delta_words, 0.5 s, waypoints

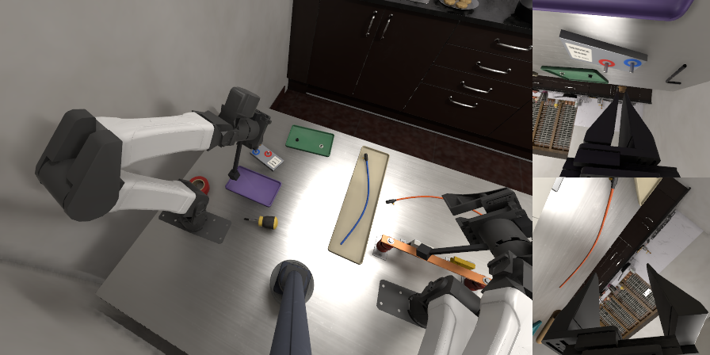R 436 515 228, 26 43 86, -62 -61 49, 75. L -22 569 478, 42 65 63, -82 -2 57, 8. Camera 630, 0 85 52, 100 0 0

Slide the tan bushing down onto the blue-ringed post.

L left 7 down 5 near 2 tipaway 0 close 4
